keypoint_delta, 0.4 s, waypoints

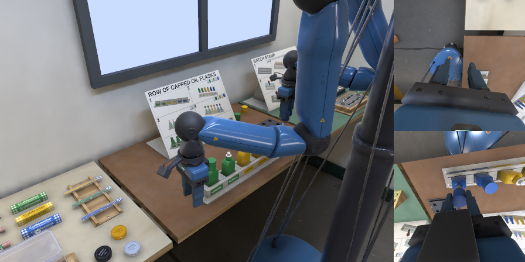R 356 541 1090, 0 100 0, -72 0 -69, 32. L -24 562 624, 0 100 0, -51 0 86, 43. Base. Camera 710, -1 49 87, 100 2 0

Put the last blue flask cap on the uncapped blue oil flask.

R502522500494501493508501506 L500500500 B500500500
